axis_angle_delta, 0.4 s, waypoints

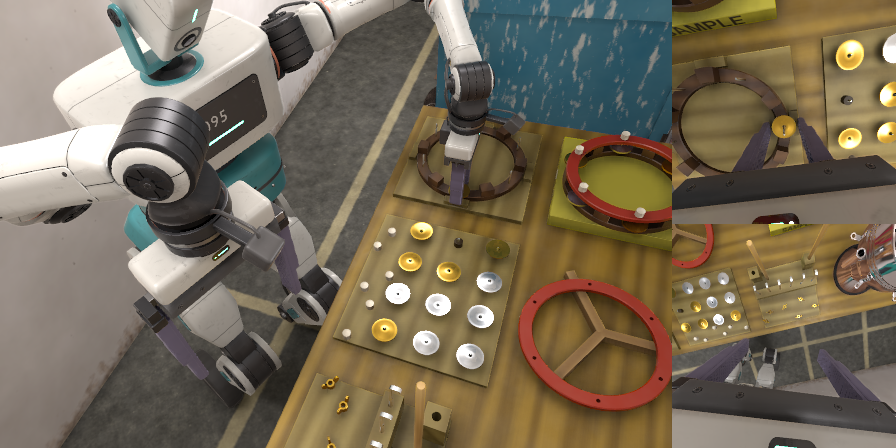R 470 -200 318, 0 0 -100, 0 -100 0, 128. L 394 352 30, 0 0 -100, 37 -93 0, 51. Base. Camera 782 -298 820, -50 41 -76, 72 69 -11

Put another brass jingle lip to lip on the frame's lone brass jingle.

left position: 0.1 -0.3 3.0
base: 0.0 0.0 0.0
